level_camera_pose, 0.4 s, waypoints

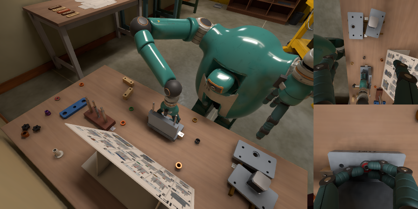R 90 657 455, 0 100 0, 87 0 -50, 7, tips 0 -13 129, 12 12 130, -12 12 130. L 344 349 271, -1 100 0, -58 -1 -81, 126, tips 0 75 145, 12 -74 147, -12 -74 147. Base. Camera 682, 4 75 66, 100 -6 0
R523664364500600500587500450007t500500500i500500500m500500500 L586587318499600500442499419126t500500500i500500500m500500500 B500500500

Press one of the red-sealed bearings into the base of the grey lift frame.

R522669364499600501587501450009t500500501i500500501 L586587318499600500442500419126
